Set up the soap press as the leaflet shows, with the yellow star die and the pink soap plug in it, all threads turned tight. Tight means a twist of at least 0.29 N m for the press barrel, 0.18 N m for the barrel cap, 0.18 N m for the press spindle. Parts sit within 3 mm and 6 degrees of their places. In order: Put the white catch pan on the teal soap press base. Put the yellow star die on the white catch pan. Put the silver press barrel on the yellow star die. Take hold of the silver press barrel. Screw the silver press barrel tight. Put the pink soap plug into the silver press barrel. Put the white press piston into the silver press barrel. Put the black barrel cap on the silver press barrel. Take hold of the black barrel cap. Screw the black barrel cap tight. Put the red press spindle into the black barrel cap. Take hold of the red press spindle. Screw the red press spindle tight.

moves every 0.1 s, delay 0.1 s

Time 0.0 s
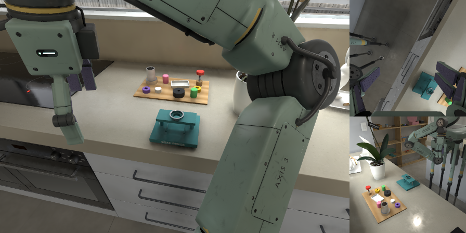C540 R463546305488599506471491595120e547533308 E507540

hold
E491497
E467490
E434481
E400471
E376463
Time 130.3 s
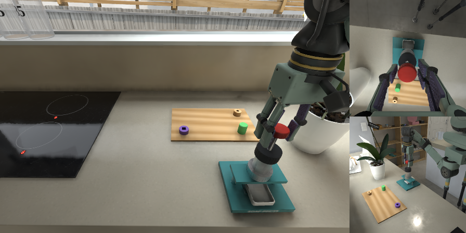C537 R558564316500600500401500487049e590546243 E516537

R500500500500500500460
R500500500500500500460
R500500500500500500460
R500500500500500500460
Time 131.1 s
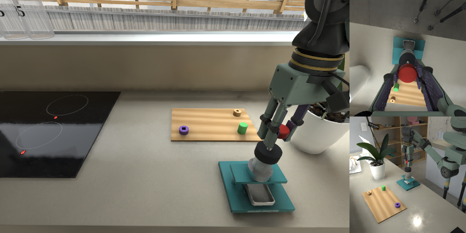C537 R558564316500600500401500485035e590546243 E516537

R499500500500523500500
R499500500500545500500e494489493
R499500500500553500500e497494496
R499500500500554500500e499498500
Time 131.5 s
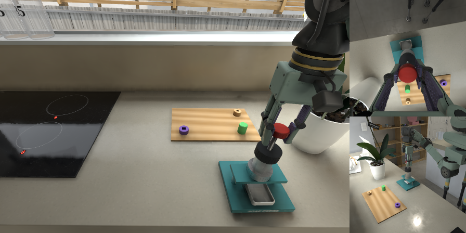C537 R558564316500600500404500526035e589544241 E516537

R499500500500555500500e501501501
R500500500500555500500e501502501
R500500500500554500500e500500500
R500500500500554500500e499498498
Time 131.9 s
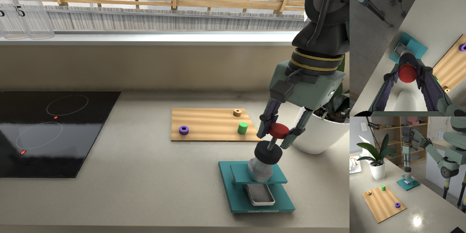C537 R558564316500600500451500587035e589544241 E516537

R500500500500555500500e500500500
R500500500500555500500e501502501
R500500500500554500500e500500500
R500500499500555500500e499498498
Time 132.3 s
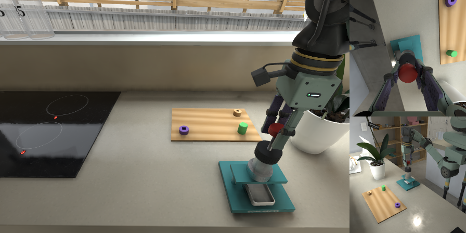C537 R558564316499600500529500596035e589544241 E516537

R500500499500554500500e500500500
R500500499500555500500e500501501
R500500499500555500500e500501500
R500500499500554500500e499498499
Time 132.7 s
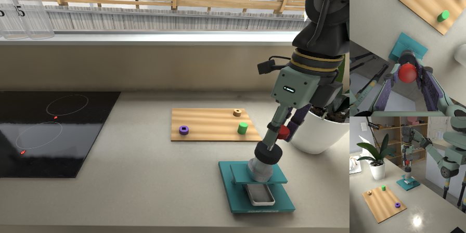C537 R558564316500600501589500546035e589543241 E516537

R500500499500555500500e500500500
R499500499500555500500e501501501
R499500499500554500500e500500500
R499500499500555500500e499499499
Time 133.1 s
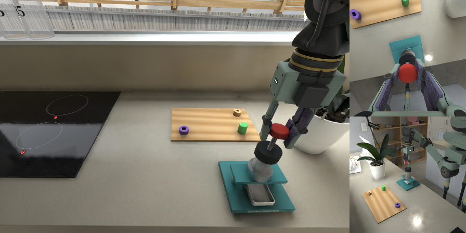C537 R558565316500600501595500469035e589544241 E516537

R499500499500555500500e500501501
R499500499500554500500e501501501
R499500499500555500500e500499500
R499500499500554500500e500500501
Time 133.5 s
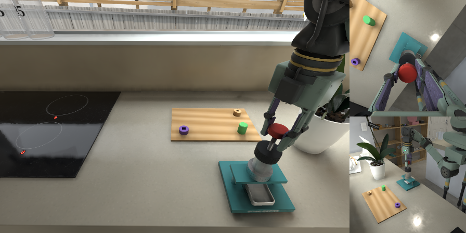C537 R558565316501600500544500410035e589544241 E516537

R499500499500555500500e500501501
R498500499500554500500e500500501
R498500499500554500500e499498499
R498500500500550500500e498496498
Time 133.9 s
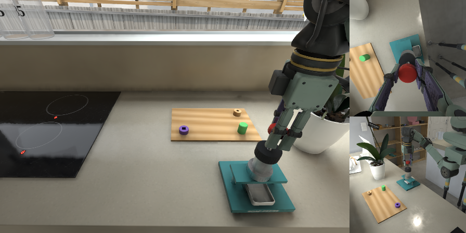C537 R558565316501600500465500406035e589544241 E516537

R499500500500532500500
hold
hold
hold
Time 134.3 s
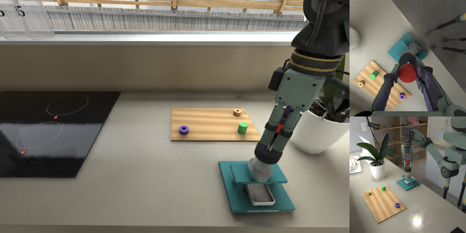C537 R558565316501600500433500426035e588542240 E516537

R498500500500500500514
hold
R499500500
hold
hold
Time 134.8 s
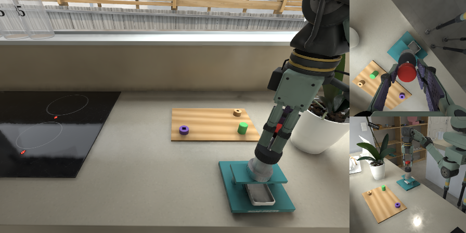C537 R558565316501600500432500426048e588542240 E516537

hold
R500500500500488500500
R500500500500467500500e504507504
R500500500500451500500e502504502
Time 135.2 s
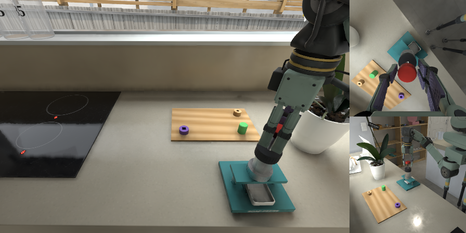C537 R558565316501600500437500422049e589543241 E516537

R500500500500446500500e500500499
R500500500500445500500e499499498
R500500500500445500500e500500499
R500500500500445500500e501502501
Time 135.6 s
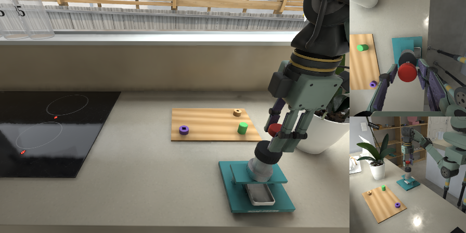C537 R558565316501600500506500400049e589543241 E516537

R500500500500445500500e500499499
R500501500500446500500e499499499
R500500500500446500500e500500500
R500500500500446500500e500500500
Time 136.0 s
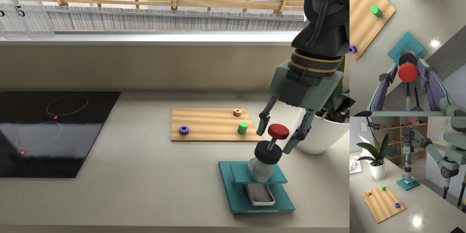C537 R558565316500600501576500435049e589544241 E516537

R500500500500446500500e499498499
R500500500500446500500e500500500
R500500500500445500500e501502502
R500500500500447500500e500500500
